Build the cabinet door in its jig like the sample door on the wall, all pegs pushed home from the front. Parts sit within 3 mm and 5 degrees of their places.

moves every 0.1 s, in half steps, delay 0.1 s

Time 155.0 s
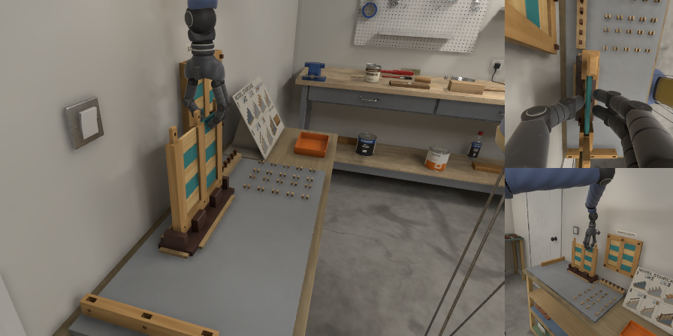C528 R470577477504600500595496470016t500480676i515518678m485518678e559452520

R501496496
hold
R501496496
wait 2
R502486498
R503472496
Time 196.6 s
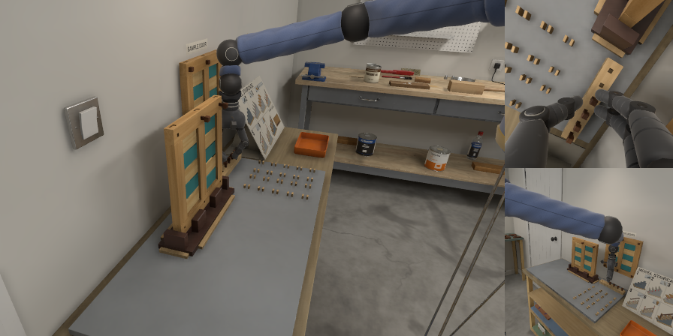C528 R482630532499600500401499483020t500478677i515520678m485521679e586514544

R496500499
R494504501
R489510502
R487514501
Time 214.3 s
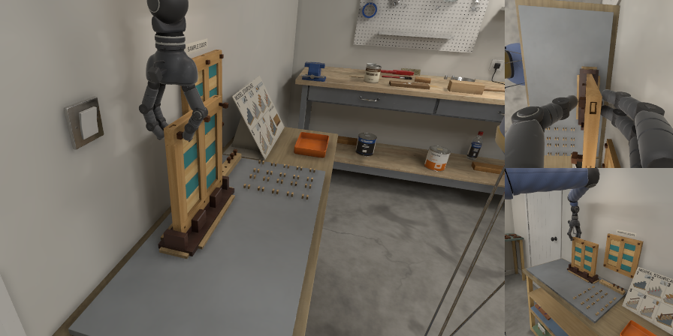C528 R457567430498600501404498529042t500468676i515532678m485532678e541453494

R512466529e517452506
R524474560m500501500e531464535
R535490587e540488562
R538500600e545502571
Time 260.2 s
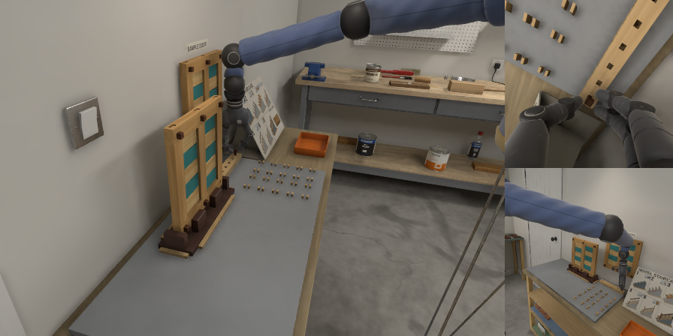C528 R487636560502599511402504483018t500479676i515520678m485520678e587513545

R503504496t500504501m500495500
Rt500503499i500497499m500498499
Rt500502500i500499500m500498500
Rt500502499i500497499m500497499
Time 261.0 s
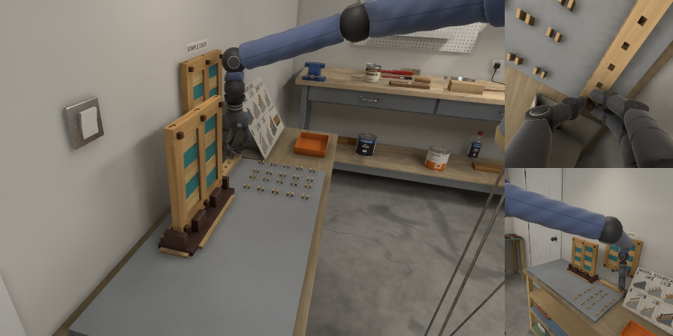C528 R487638560502599512402504483005t500485676i515511677m485514678e587514545

R503472496i500499500
R503456496t500503499i500500501m500495498
R505446497
R520450492t500502499i500501500
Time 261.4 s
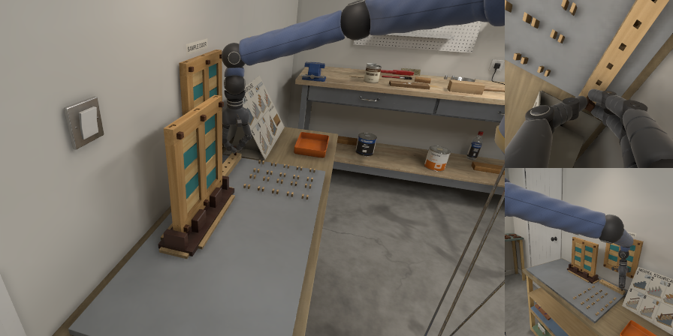C528 R487633560502599512402504483003t500486676i515508676m485515678e588512546

R537460487i500501500m500496499
R543472489t500501500
R545484491e533490519
R556490485497502504500m500495498
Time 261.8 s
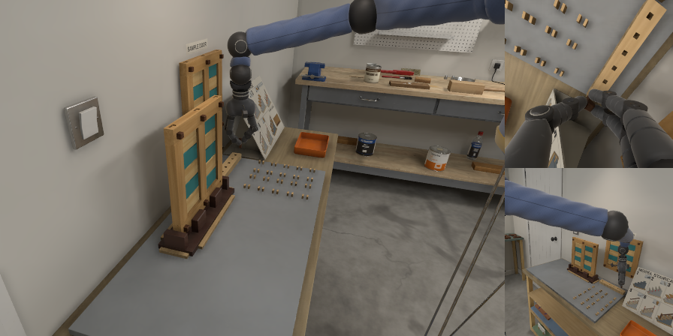C528 R493625558501599512402504483004t500485676i515509677m485515678e595508551

R566488477494506509500t500503499m500496499
R556492465490512520500t500502499
R532496454487518532500i500501500m500497499
R514500444484524539500i500501501
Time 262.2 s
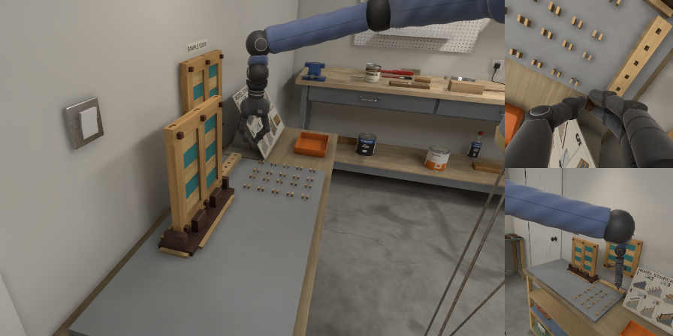C528 R504624554494599509401495487004t500485677i515509677m485514678e613507559

R501502437479528543500t500501500
R495502434478530545500
R496502430476532544500e595518514
R499502428477532542500i500501500e584516509
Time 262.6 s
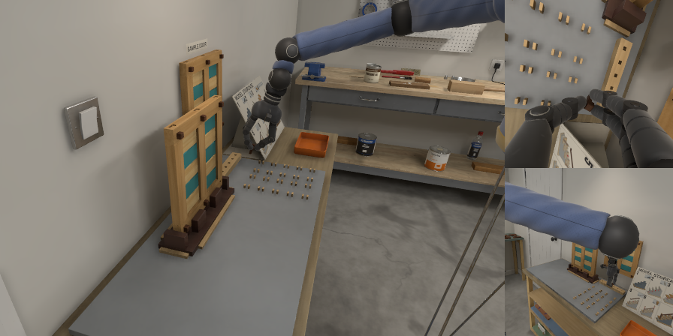C528 R505625541466594501406466509005t500484677i515510678m485514678e635511565

R497502426477532542500m500498499e573522505
R496506422477534542500e561532501
R496506422475534542500e548536496
R496504422475534540500
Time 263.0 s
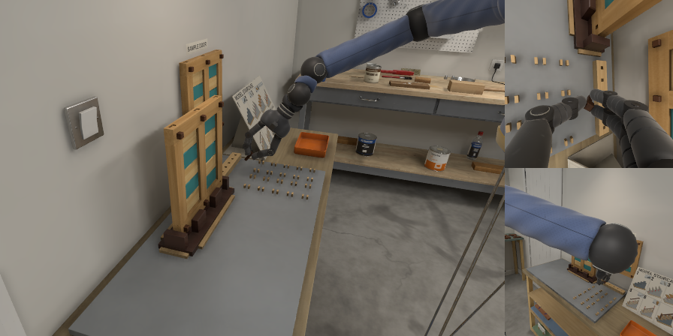C528 R503625525440580498425445538006t500484677i515511678m485514678e649515566

R496504422477536540500
R496506423479536541500
R497508428482534539500
R497508434484530538500
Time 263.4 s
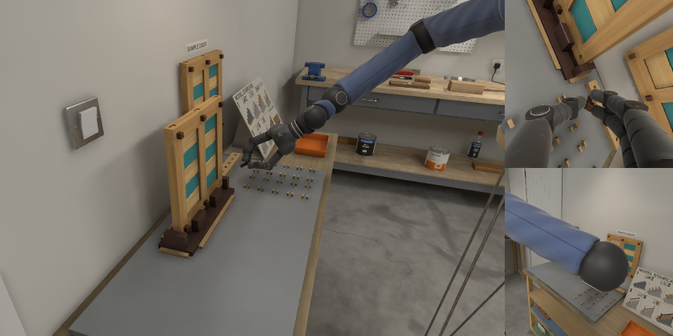C528 R501626509421561505455437563006t500484677i515511678m485514678e654527563

R497506436484530538500e476602456
R497506438486530538500e467614444
R496508440488530538500e463628431
R498510442490530539500e460636416
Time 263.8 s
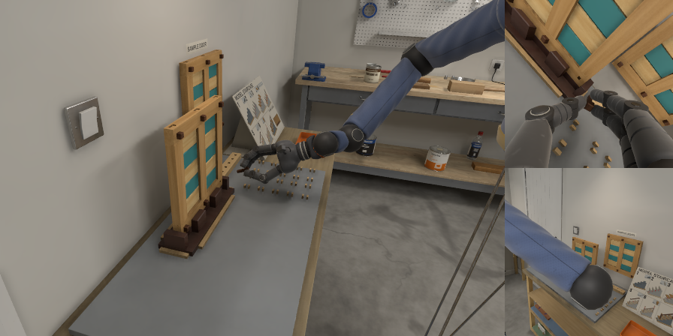C528 R500627496410540517487438578006t500484677i515511678m485514678e649547555

R493512447492530539500
R485514454492528537500
R474520470494522527500
R464524486499514516500
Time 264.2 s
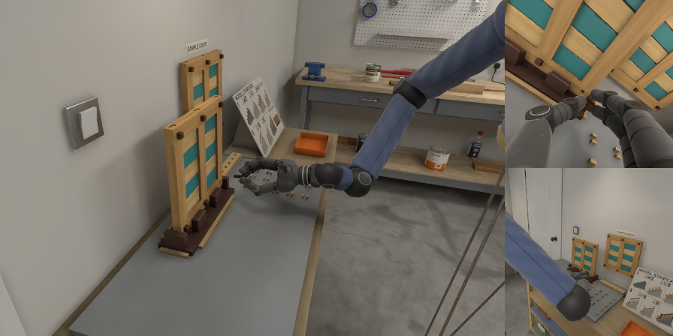C528 R497629486407518532518446582006t500484677i515511678m485514678e641573537

R467520499
R477514503
R489504502e488500498
Re491496502
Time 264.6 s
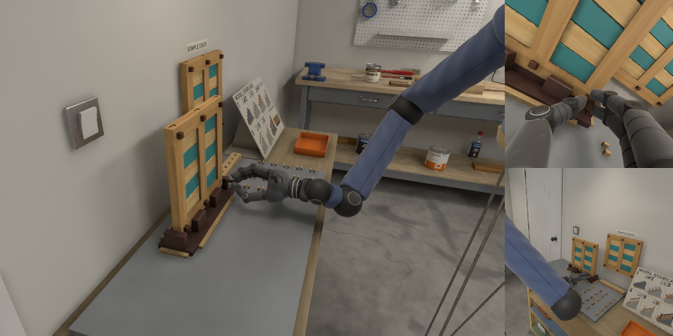C528 R491633485408512538527448581006t500484677i515511678m485514678e636582528

hold
hold
R500500498498502502500
R498502498
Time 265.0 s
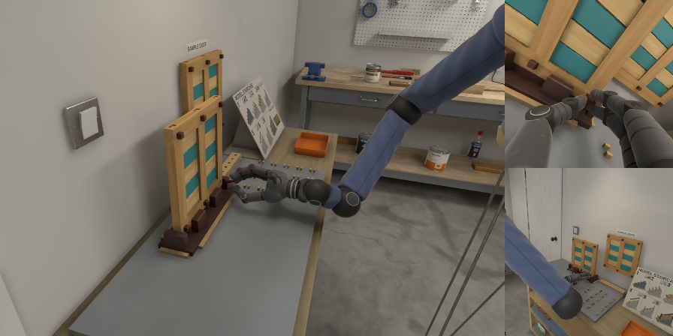C528 R490633485408512538527448581006t500484677i515511678m485514678e634581528

R494504499498500502500
R492504498497500504500
R490504498497502504500
R490502500498502502500
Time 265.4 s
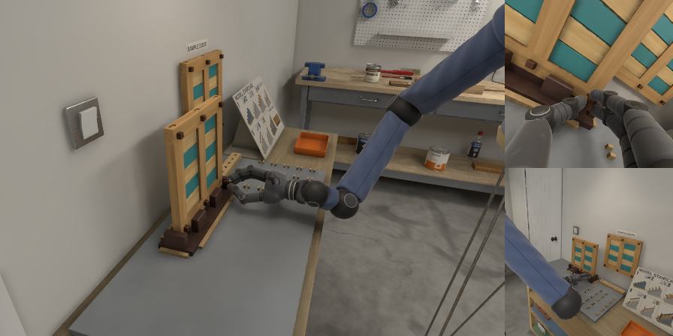C528 R489634485408511538528450582006t500484677i515511678m485514678e634582527

R487498501498500500500
R487498503
R489498504
R491496502
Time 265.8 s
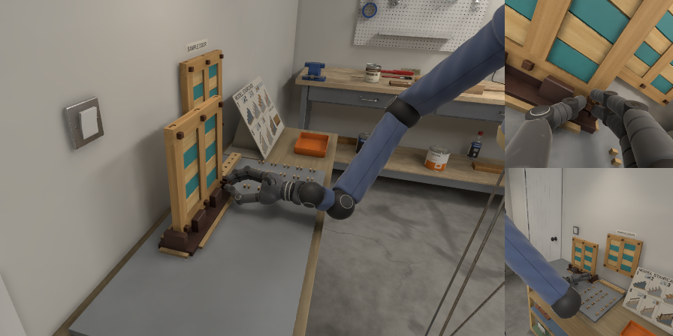C528 R486635486408511539529452583006t500484677i515511678m485514678e633583526

R496496499
hold
hold
hold
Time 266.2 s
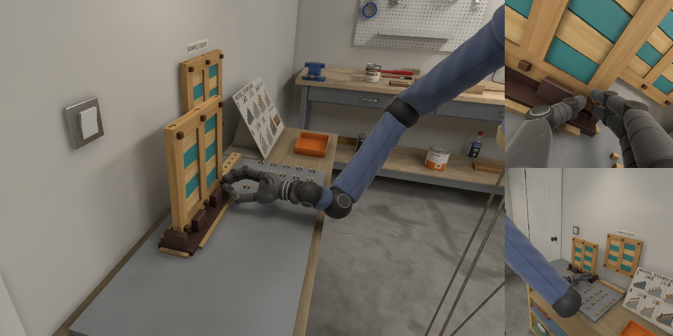C528 R485635487408511538529452583006t500484677i515511678m485514678e632583526

Rt500501500m500499500
Rt500499500m500499500
Rt500498500i500502500m500502500
Rt500497500i500503500m500503500
Rt500496500i500505500m500504500
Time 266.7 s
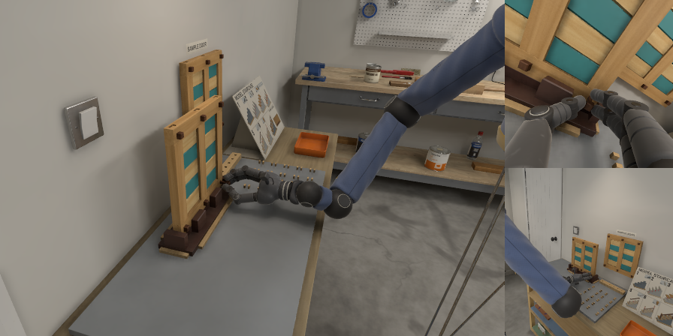C528 R485635487408511538529452583008t500483677i515512678m485515678e632583526

Ri500506500m500504500
Ri500505500
hold
hold
